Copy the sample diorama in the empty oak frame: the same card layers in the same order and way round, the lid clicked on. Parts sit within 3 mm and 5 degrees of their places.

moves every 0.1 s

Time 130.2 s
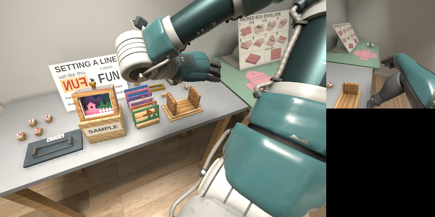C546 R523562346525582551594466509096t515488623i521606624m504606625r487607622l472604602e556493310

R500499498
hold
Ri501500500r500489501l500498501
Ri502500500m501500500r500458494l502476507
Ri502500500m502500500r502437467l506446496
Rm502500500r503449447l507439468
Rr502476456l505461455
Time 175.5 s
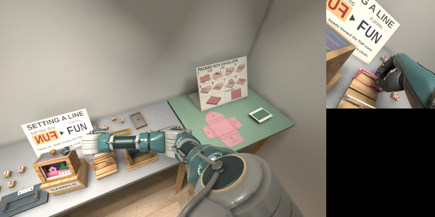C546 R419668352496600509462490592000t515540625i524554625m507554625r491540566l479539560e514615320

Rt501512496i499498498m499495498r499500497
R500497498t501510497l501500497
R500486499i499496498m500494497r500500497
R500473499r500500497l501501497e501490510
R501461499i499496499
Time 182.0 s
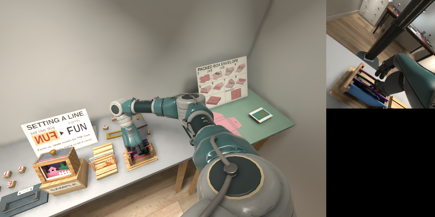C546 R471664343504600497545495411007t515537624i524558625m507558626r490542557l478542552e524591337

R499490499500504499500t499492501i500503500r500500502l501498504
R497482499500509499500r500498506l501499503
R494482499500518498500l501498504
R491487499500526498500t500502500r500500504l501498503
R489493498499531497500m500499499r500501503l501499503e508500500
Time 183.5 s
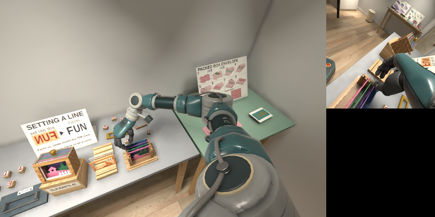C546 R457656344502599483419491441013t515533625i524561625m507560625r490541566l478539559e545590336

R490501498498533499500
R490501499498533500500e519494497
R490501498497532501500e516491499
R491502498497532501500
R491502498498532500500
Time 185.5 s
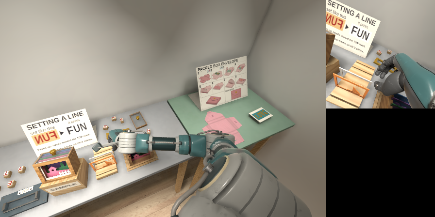C546 R440660344468595497461489591013t515533625i524561625m507560625r490541566l478539559e549616315

R495500495
R485503490
R476507486500500499500
R470509484
R473510486e473510494
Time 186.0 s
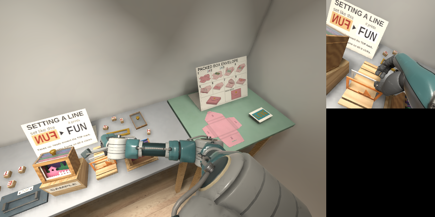C546 R430663339469595497461490591013t515533625i524561625m507560625r490541566l478539559e540621313

R480511490
R489512495500500500500
R494512496
R498508498
R499504498
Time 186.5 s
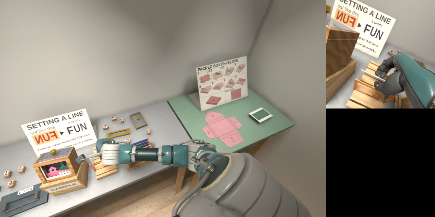C546 R426669337469595497461490591013t515533625i524561625m507560625r490541566l478539559e534623311

hold
hold
Rt500506500i500495500m500496500
hold
Rt500506500i500495500m500496500
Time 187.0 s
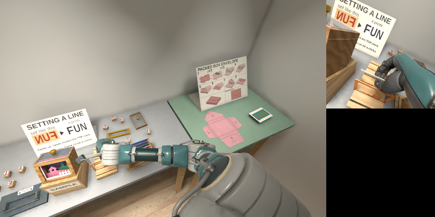C546 R426669337469595497461490591004t515538625i524556625m507557625r490541566l478539559e534624310

Rt500505500i500495500m500496500
Rt500505500i500495500m500496500
Rt500503500m500495501
Rt500505498i499498499m499500499
Rt501509496i499497498m499498498r500500498l501501499
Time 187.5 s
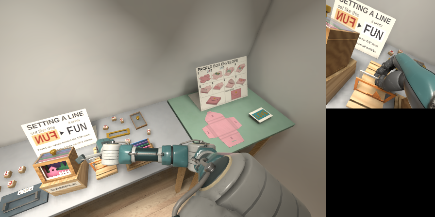C546 R426669337469595497461490592000t515540625i524554626m506554625r490541566l478539559e534624310

Rt501512496i499496498r500500497l501501497
Ri499495498m500497498
Rt501509497r500500497l501500497
Rm500496498r500500497
Rl500500498
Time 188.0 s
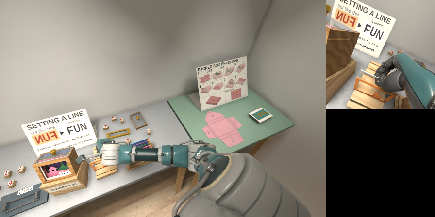C546 R426669337469595497461490592000t515541624i524554626m506554625r490541561l479540555e534624310

Rr500500497l500500498
hold
R500492499r500501497l500501498
R500480499
R500467499
R501459498r500501498l500501498
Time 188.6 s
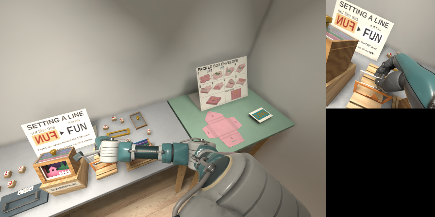C546 R426662337469595497461490592000t515541624i524554625m506554625r490541557l478541552e534622312

R502455499e499488515
R504454500e500486516
R515460500499500500500e511486514
R531470501499500501500e530485511
R546482503499500502500
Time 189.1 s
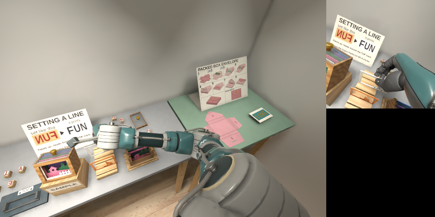C546 R432641338468595496461490592000t515541624i524554625m506554625r490542556l478541551e540616319

R554491504499500503500
R556497505499500502500
R555500505499500502500
R552501504499500502500e559450501
R550503503
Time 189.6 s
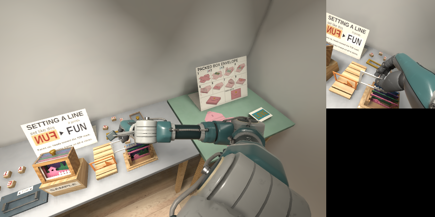C546 R459639340464593495462490592000t515541624i524554625m506554625r490542556l478541551e570598319

R543504503
R533504502
R520503500
hold
R501500499
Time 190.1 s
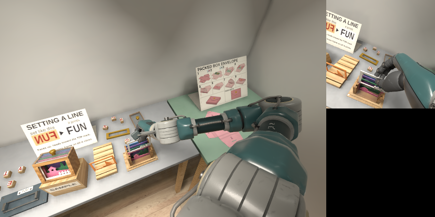C546 R474640341464593495461490592000t515541624i524554625m506554625r490542556l478541551e582579320

hold
R500500499
R500501499498501501500
R500501499495502502500
R500503499495502502500
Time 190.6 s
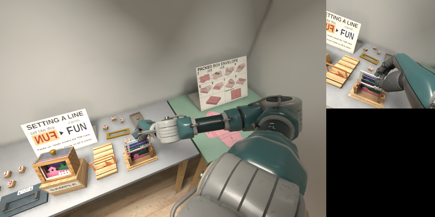C546 R474641341462592492463493592000t515541624i524554625m506554625r490542556l478541551e582578320

R500508498496501502500
R500511498497501502500
R500512498
R500511499
R501510499
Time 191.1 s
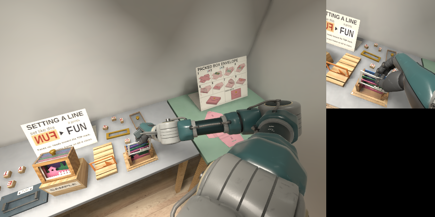C546 R474646341460591488464496593000t515541624i524554625m506554625r490542556l478541551e582582318

R500508499501500498500
R497507497502500495500
R494507496503500493500
R493507496503500493500
R494505497503500495500
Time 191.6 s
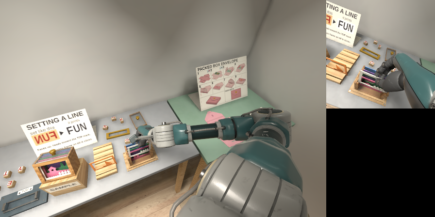C546 R473650341468594491464496593000t515541624i524554625m506554625r490542556l478541551e579590317

R497502497
hold
hold
hold
R499510499
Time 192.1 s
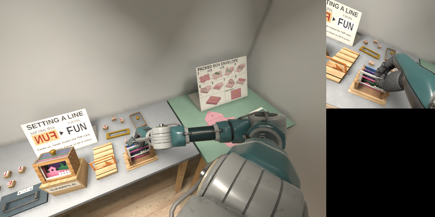C546 R472651341469595493464495593000t515541624i524554625m506554625r490542556l478541551e578592317

R499520498t500506498m500497499r500501500
R500523498t500502500i500499500m500499500
R500519498t500499500i500501500m500501500r500499500
R500516498t500499500i500502500r500499500
R500512498t500499500i500502500m500502500
